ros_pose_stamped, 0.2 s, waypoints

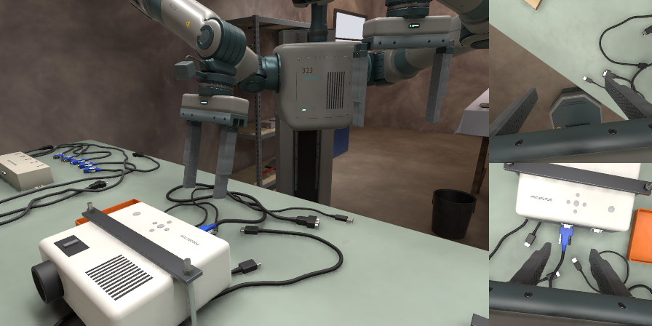R 658 -390 926, 17 -18 -97, -70 -71 1, 73. L 654 -34 1036, 0 0 -100, 0 -100 0, 128. Camera 1194 -345 1137, -95 6 -30, 7 100 -4
right_pose: {position: {x: 0.6575, y: -0.3904, z: 0.9256}, orientation: {x: 0.918, y: -0.376, z: 0.116, w: 0.051}}
right_gripper: {position: 0.0728}
left_pose: {position: {x: 0.6545, y: -0.0338, z: 1.0361}, orientation: {x: -1.000, y: 0.000, z: 0.001, w: 0.001}}
left_gripper: {position: 0.1280}

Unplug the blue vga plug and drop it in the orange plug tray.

right_pose: {position: {x: 0.6710, y: -0.3861, z: 0.9121}, orientation: {x: 0.918, y: -0.375, z: 0.121, w: 0.048}}
left_pose: {position: {x: 0.6541, y: -0.0341, z: 1.0363}, orientation: {x: -1.000, y: 0.000, z: 0.001, w: 0.001}}
